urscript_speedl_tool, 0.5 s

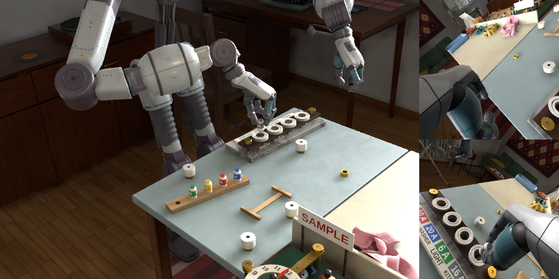R 117 780 1438, 0 100 0, 89 0 -45, 6, tips 21 39 153, 24 77 155, 9 55 79. L 423 751 1578, 0 100 0, -39 0 92, 19, tips 24 -31 133, 25 -86 135, 9 -54 93. Base. Camera 1673, -3 51 86, 100 6 0

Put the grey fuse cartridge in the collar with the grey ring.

speedl(in_tool([0.000, 0.000, 0.005, 0.00, 0.00, 0.00]), a=5) # right
rq_move(255) # right
set_thumb([0.000, 0.000, 0.000]) # right
set_index([0.000, 0.000, 0.000]) # right
set_middle([0.000, 0.000, 0.000]) # right
speedl(in_tool([0.000, 0.000, 0.000, 0.00, 0.00, 0.00]), a=5) # left
rq_move(214) # left
set_thumb([0.000, 0.000, 0.000]) # left
set_index([0.000, 0.000, 0.000]) # left
set_middle([0.000, 0.000, 0.000]) # left
set_base([0.000, 0.000, 0.000])
